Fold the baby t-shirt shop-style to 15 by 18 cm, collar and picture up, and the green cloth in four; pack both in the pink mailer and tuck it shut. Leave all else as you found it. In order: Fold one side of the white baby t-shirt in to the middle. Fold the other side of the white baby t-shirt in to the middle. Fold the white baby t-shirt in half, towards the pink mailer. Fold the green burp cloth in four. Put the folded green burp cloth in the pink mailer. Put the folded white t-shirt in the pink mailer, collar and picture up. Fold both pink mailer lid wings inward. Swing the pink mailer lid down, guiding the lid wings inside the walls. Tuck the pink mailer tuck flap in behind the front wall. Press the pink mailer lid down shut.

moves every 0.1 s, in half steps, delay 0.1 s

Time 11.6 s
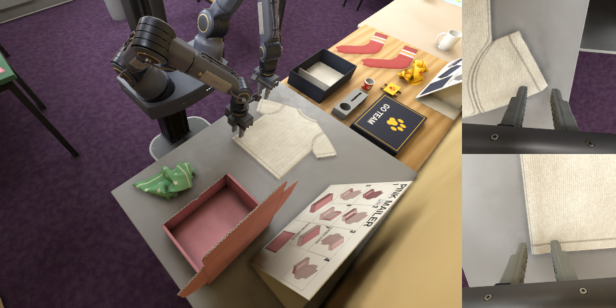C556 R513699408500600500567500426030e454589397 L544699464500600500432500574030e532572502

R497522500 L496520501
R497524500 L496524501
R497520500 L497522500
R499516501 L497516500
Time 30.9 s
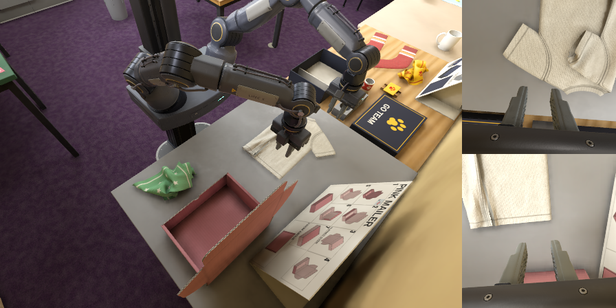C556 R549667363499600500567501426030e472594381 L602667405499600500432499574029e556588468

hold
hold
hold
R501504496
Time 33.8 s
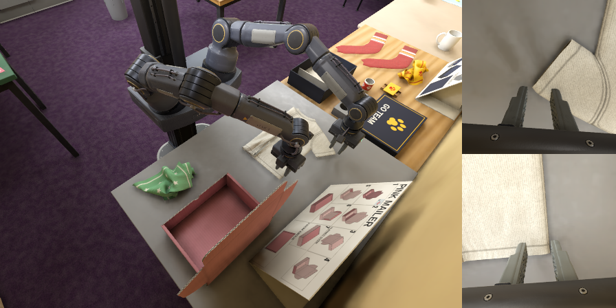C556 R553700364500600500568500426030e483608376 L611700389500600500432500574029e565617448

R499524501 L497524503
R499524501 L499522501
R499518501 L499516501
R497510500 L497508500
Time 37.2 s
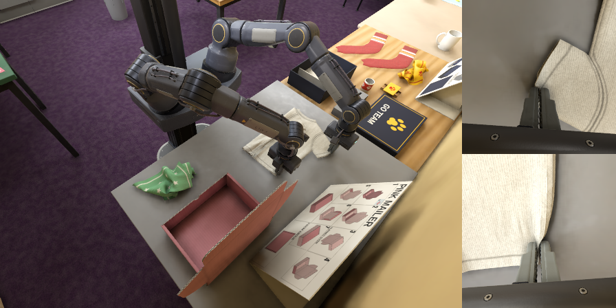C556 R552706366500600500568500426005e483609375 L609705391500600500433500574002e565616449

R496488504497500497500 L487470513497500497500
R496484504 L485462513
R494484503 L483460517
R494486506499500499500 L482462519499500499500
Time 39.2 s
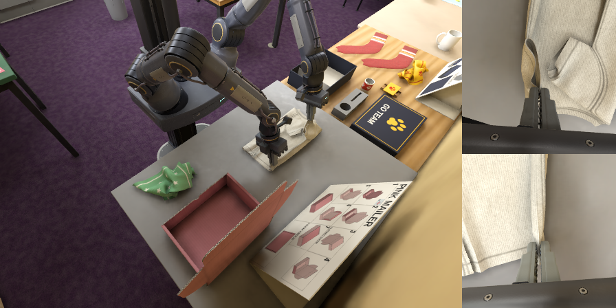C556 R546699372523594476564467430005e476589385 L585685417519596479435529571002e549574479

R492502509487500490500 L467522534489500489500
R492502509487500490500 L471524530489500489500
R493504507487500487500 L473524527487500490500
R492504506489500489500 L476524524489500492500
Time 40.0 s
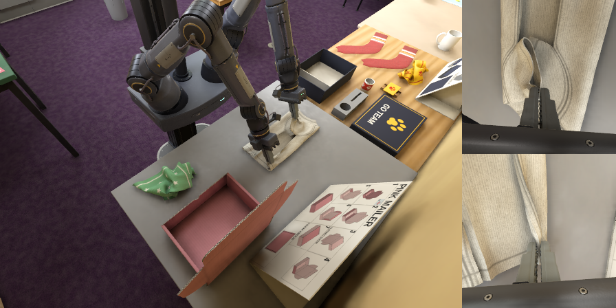C556 R544701374535585462558448437005e484583407 L575695427531588465440547565002e532570465

R496504504490502493500e517508534 L486524514490500490500
R494504503491502492500 L490518510491500492500
R496502501491500492500e501506487 L493512507491500492500
R499498501 L496504504
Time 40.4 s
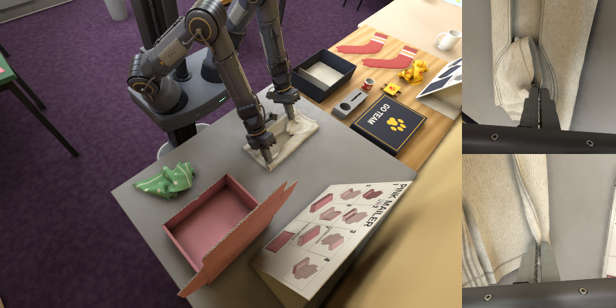C556 R543702375540580456554441441005e487584413 L573700430537583459444556562002e525577451

hold
R499500501499500499500
hold
hold
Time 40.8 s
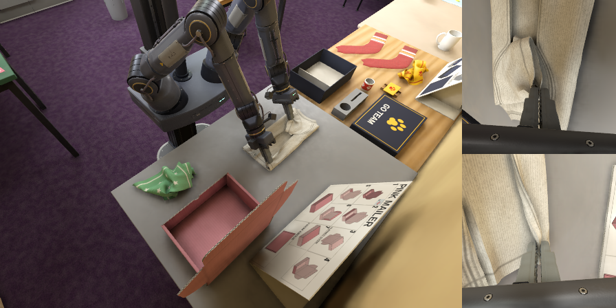C556 R543702375541579454553438442005e487585412 L572700431538582458445557561002e524579448

hold
L499498501499500499500
hold
R499498501 L496500504
R497498503 L493500507
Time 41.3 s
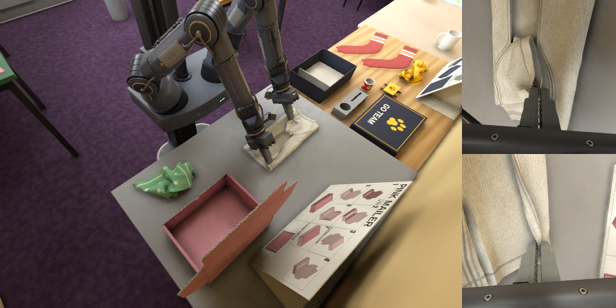C556 R543702375541579454553438442005e487585411 L572700430539582457445558560002e524579448

R494498506 L490500510
R493500507 L487500513
R494500506 L487500513
L490500510
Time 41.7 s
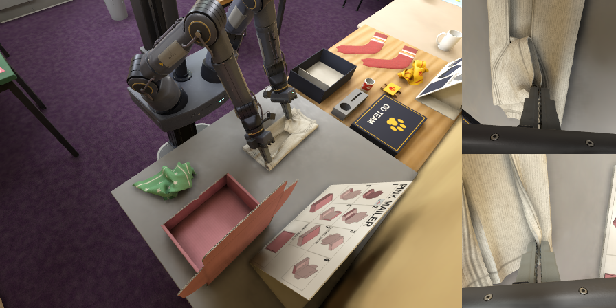C556 R542702376541579454553438442005e487584411 L571701432539582457445558560002e524579447

hold
hold
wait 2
R497498503500500500508 L497498500500500500510
hold
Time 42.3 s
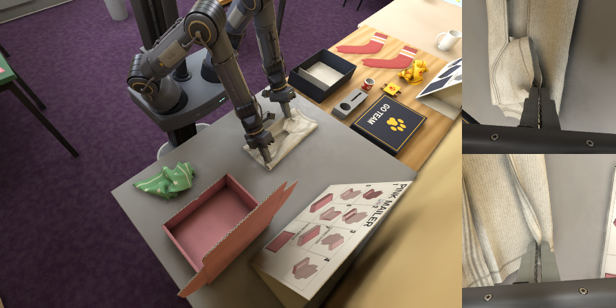C556 R542702376541579454553438442005e487584411 L570701433539582457445558560002e523579447

hold
R499500499
hold
hold
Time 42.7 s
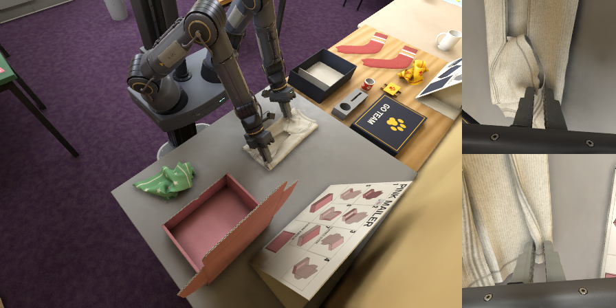C556 R542702376541579454553438442013e487584411 L570701433539582457445557560012e523579447

L499500501
hold
hold
hold
hold
hold
R499498501
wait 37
R499498501501500499503 L500498500500500500503
R499496499 L501496499
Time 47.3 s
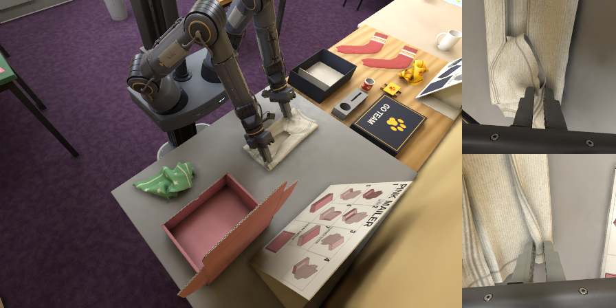C556 R542702376541579454553438442013e487584411 L570701433539582457445558560012e523579447

R500496497500500500505 L500496497500500500506
R501496496 L500496497
R501496499 L501496499
R501494499 L501496499
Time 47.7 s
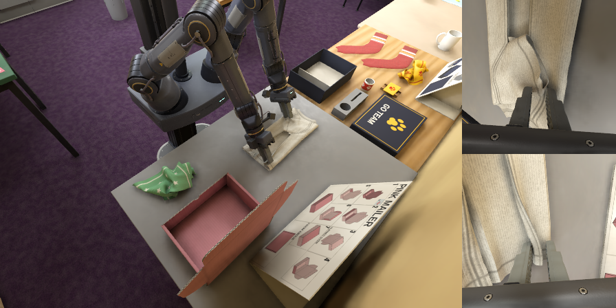C556 R543702376541579455553438442018e486584411 L570701433539582457445557560018e523579447

R501494499 L501496499
R501496499 L500494497
R499494501500500500504 L497492500500500500504
R493492507 L493490507
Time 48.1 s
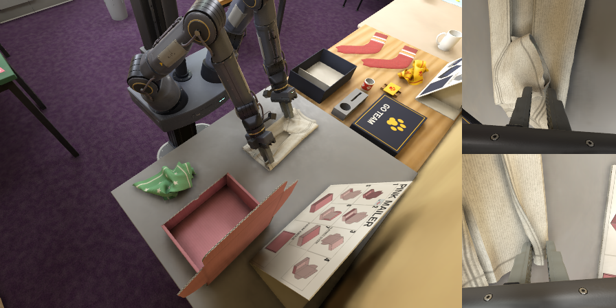C556 R543701375542579455553438442018e486584411 L571700432539582457445557560018e523578448

R486486512500500500505 L487486516500500500505
R482480519e487482516 L480482520
R480474520e482478521 L480476520
R480472520e479476522 L483472517
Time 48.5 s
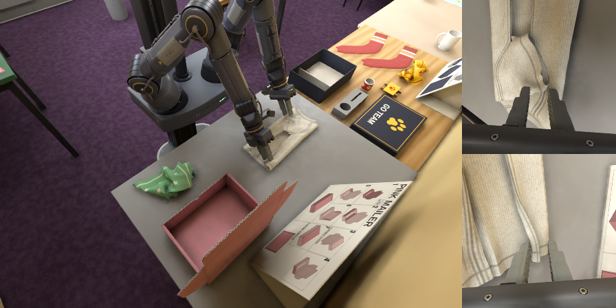C556 R541698377541579455553439442023e484581413 L569697434538582457445557560023e522575451

R482472516503500503500e478476523 L490472510503500503500
R487472513509500508500e478476520 L496472504507500507500
R493472510511500511504e472478500 L503472500511500511503
R499464510516500513500e454478453 L506466497516500513500
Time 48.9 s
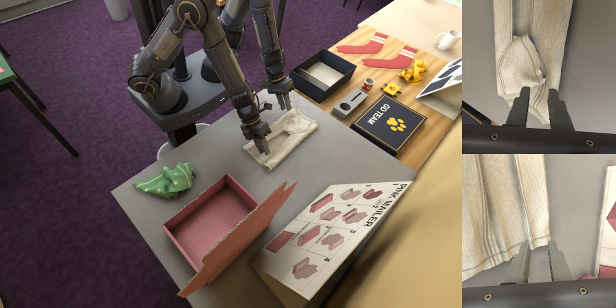C556 R538693380539581457555442440023e479576418 L567692437536584459443555562023e520569461

R496456513519500515500e438482417 L511458497517498514504
R493446516520500520500e434488410 L517448497519498515500e568488642
R495444517520500520500e445496430 L523444500519500515500
R496444516520500520500 L518444498519500515500
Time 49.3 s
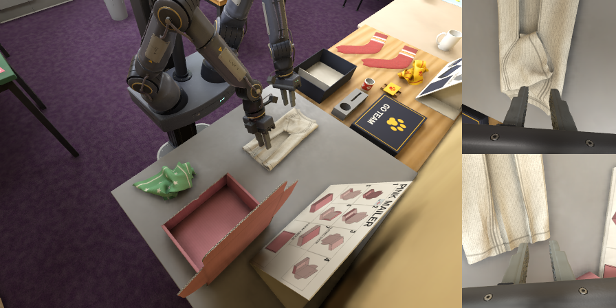C556 R538686382532588465559453435027e469573405 L568685436529590468439543566027e530563487

R496448516521500518503 L514448497519500515500
R497454514521498518500 L511454494519500518500
R499458510521498518500 L513460496519500518503
R500468508521500518500 L508472497517502517500
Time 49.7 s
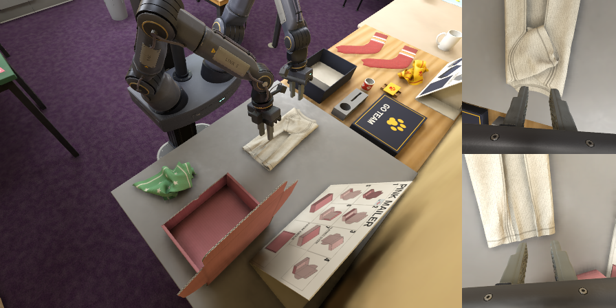C556 R537674386519596478564471429030e462573396 L573674436519596480435528571027e534564497

R499478507520500517500 L504480499517500517500
R497490506513500513500 L501488499513500513500
hold
hold
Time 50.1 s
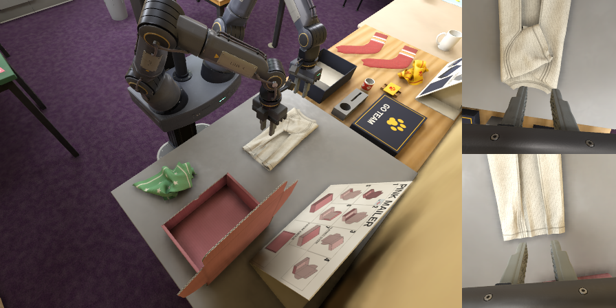C556 R537669387507600493567491427030e463576392 L575669435506600493433509573030e537565493

R497498500500500500500
hold
hold
hold
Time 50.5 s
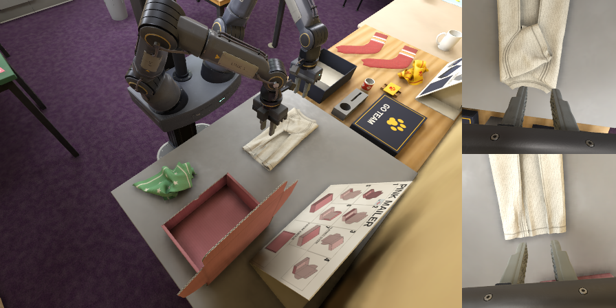C556 R537668387506600494567491427030e463576392 L575669435506600493433509573030e537565493

R500500506499514496500 L503500500501514499500
R500500511497528492500 L507502498503530497500
R502500521498536490500 L515502496503536497500
R503500528500538489500 L524502493503538500500
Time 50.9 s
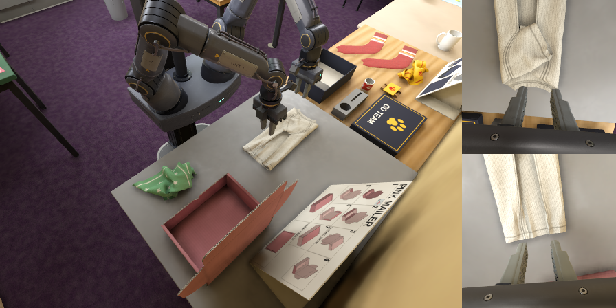C556 R537669388508599492560489421030e463575394 L576669434506600494440508580030e538566493

R506502537498536490500 L532506492503536500500
R508502544497536489503 L535508490503536500503
R511502549498536490500 L538508490503536497500
R512502551498536490500 L538508487503536497500
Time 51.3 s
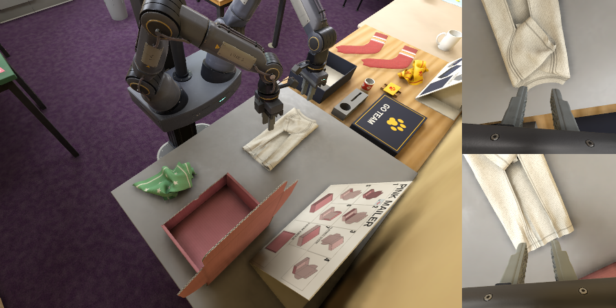C556 R539669395513599488536485408030e464572400 L582670433504600495463507593030e542568490

R516504552498536490500 L539508488501536499500
R518504551497536489500 L537508488503536500500
R520504551498536487500 L532510490503538500500
R523506548500536489500 L525510488503536497500
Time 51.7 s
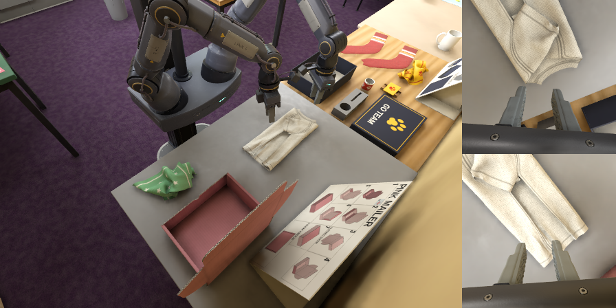C556 R542670405516597483510482402033e467571409 L590672430503600495488505599033e548572486

R528508546501536490500 L521510490500536497500
R532508548501534490500 L518508490499536499500
R537512550503534489500 L517510491497536500500
R543516556501534487500 L515510490497538500500
